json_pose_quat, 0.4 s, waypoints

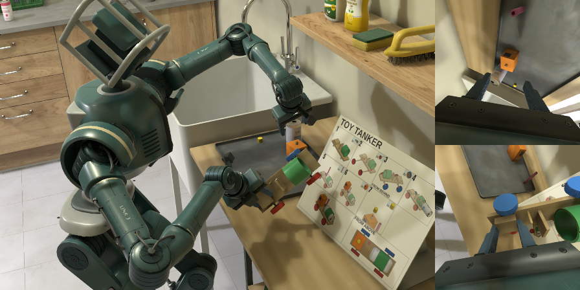R 416 -29 105, 37 63 -68, 73 25 63, 39. L 470 281 168, -1 53 -85, -83 -48 -29, 70. Base. Camera 652 -1309 1005, -23 84 -49, 97 22 -7
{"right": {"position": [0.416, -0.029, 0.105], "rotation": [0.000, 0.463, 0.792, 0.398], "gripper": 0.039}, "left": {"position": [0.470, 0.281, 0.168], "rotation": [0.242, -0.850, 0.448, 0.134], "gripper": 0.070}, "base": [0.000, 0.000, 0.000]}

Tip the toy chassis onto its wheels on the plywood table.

{"right": {"position": [0.447, -0.039, 0.107], "rotation": [0.132, 0.246, 0.902, 0.328], "gripper": 0.029}, "left": {"position": [0.459, 0.383, 0.159], "rotation": [0.240, -0.732, 0.588, 0.246]}}
